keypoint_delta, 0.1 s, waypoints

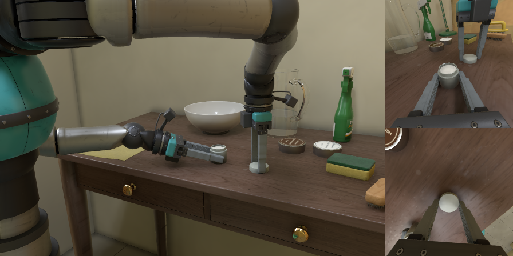R 153 323 783, 1 100 0, 10 0 -100, 46. L 56 323 848, 95 30 7, 8 0 -100, 44. Camera 341, -1 28 96, 100 3 0

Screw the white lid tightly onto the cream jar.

R499477501500501491498501509 L500501500499498510501498490
